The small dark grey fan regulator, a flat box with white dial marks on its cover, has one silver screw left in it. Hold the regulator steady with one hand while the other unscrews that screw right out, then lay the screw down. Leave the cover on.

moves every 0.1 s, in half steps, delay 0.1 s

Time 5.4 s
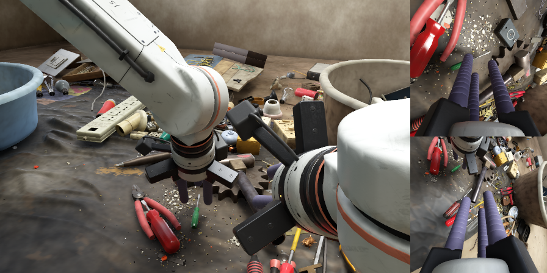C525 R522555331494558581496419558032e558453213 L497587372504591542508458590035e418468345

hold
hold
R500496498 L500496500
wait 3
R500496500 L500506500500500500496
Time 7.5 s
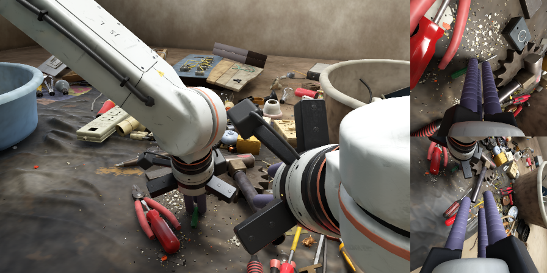C525 R522555331494558581496419558032e558453213 L497594373504591542509458590012e416477347

L490460501496498500500
R498498500 L478450504490496499500e464468527
R490498505e505498514 L457452506480494500500
R481500508e506500527 L439458509472494502500
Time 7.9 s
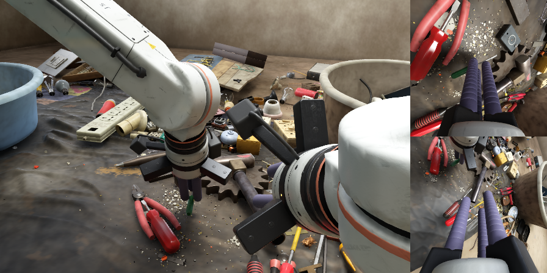C525 R522555331494558581496419558032e558453213 L494586373504593537507463592012e413471350

R473500512e507504531 L441468507470494499500
R471500516 L449474504474494500500
R468500517 L455478504478494502500
R464500517 L455478506478494502500
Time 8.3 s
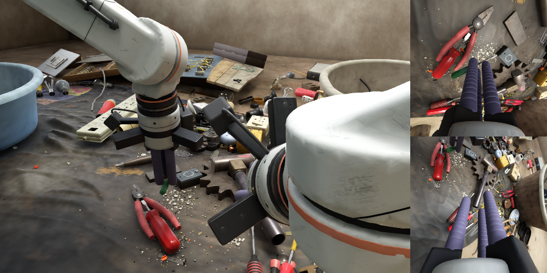C525 R516555334494558581496419558032e560454219 L482580375502598518503482598012e397466359

R464500517e506506545 L453478504478494500500
R464500519e503490562 L451476504478494500500
R460500523e497480582 L449474506476494500500
R452502526e494480594 L441470507470492501500
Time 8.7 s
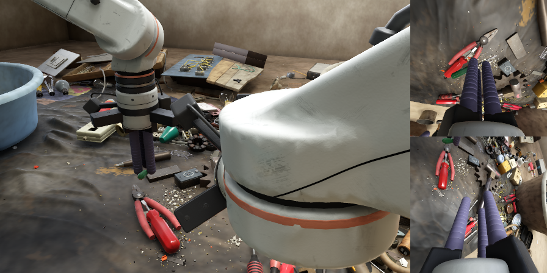C525 R508556339494558581496419558032e561454230 L471575376502600502498498600012e386465364

R445502529e490492597 L441470507472492502500
R441502531e486500595 L455478506480494500500
R441504531500498500500 L474488502486498501500
R441504529 L490494501
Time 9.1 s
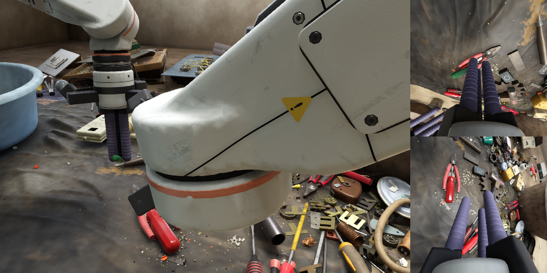C525 R494557346494559581496419558032e557452256 L460570377502599483493517598012e372466367

R441502529
R441502529
R441502531
R443502531
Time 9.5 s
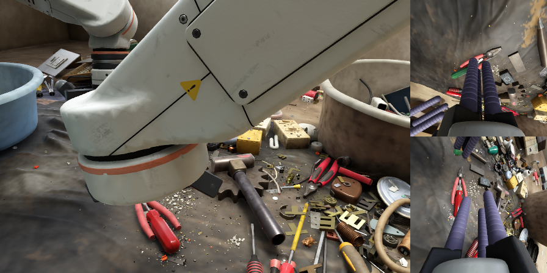C525 R483558352494559581496419558032e552452270 L460569377501598483493517598012e372466367

R443502529
R441502529
R441502531
R445502529
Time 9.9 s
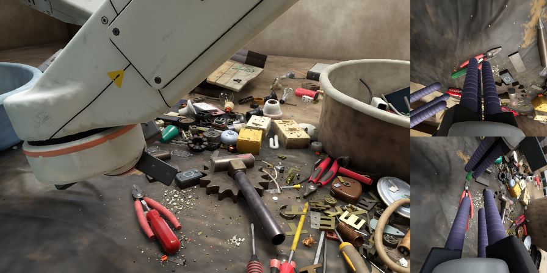C525 R470559359494558581496419558032e543453287 L460569377501598483493517598012e372466367

R454502524
R466500517
R481500508
R492498503
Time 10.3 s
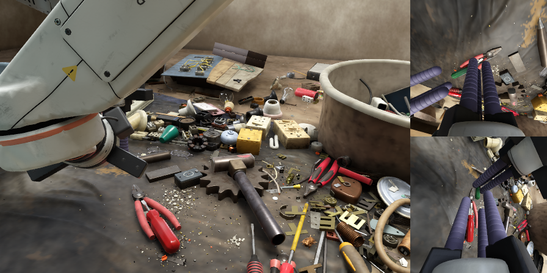C525 R461560364494558581496419558032e534455297 L460569377501598483493517598012e372466367

hold
hold
R499506508500502500497
R500516518
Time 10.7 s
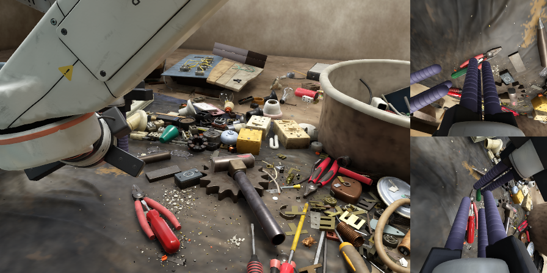C525 R461560365494558581496419558032e534455298 L460569377501598483493517598012e372466367

R499524530
R497526534502500500500
R498520528
R499512516500500500472
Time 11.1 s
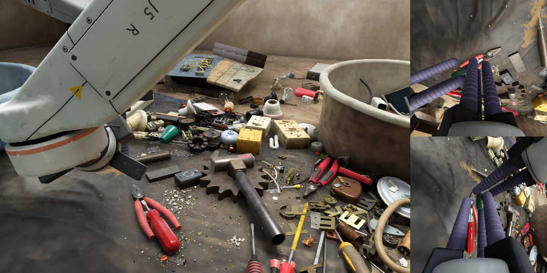C525 R460566371495558581496419558029e531459301 L460569377501598483493517598012e372466367

R499504508
R500500504
hold
hold
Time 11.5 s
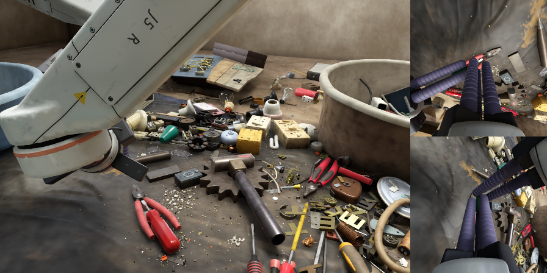C525 R460567373495558581496419558010e531461302 L460569377501599483493517598011e372466367

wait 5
L500498498500500500519
hold
hold
hold
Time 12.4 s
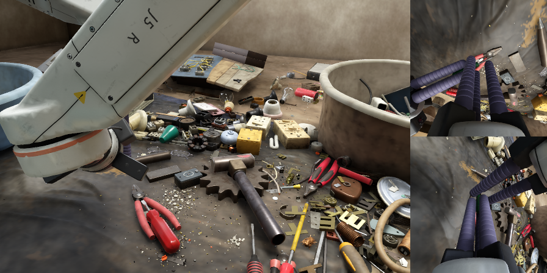C525 R460567373495558581496419558010e530460302 L460569377501598483493517598030e372466367

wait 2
L498492502
L498482504
L499472508502502498505
L499468510508504497500e488488501
